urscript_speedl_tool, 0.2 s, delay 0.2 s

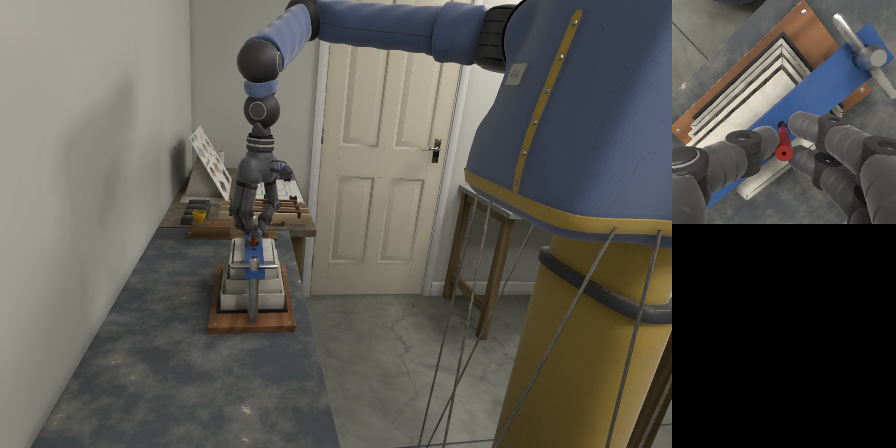R -154 347 938, -1 100 -2, -56 -2 -83, 7, tips 0 -16 176, 15 13 177, -15 14 178. Camera 551, 3 33 94, 100 -9 0

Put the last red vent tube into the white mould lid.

speedl(in_tool([0.000, -0.005, 0.022, 0.01, -0.05, 0.00]), a=5)
rq_move(248)
set_thumb([0.000, 0.000, 0.000])
set_index([0.000, 0.000, 0.000])
set_middle([0.000, 0.000, 0.000])
